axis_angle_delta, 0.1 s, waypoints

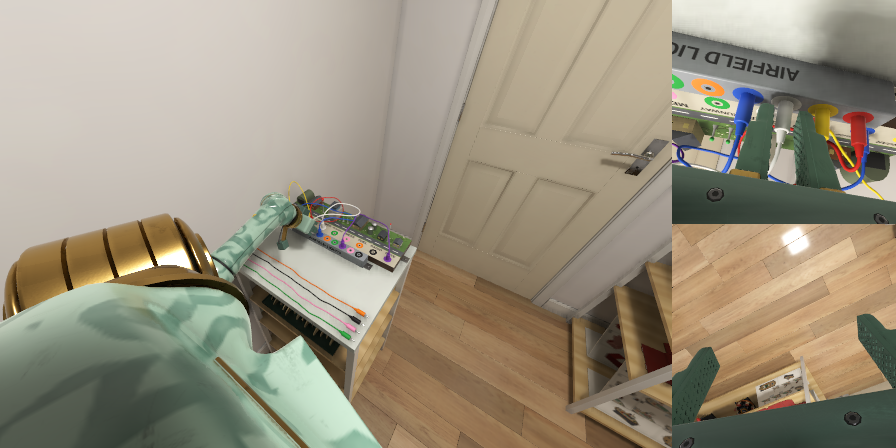R 293 -399 421, 0 0 -100, 0 100 0, 110. L 418 585 58, 58 17 -79, -27 96 1, 18. Base. Head 50 42. Camera 94 64 621, 48 57 -67, 77 -64 0

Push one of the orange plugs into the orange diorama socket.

right position: 0.0 0.0 -0.1; rotation: -0.67 -0.72 0.16 0.1
left position: -1.4 -0.1 2.0; rotation: 0.44 0.86 -0.25 0.4
base: 0.0 0.0 0.0
head: -0.4 0.1
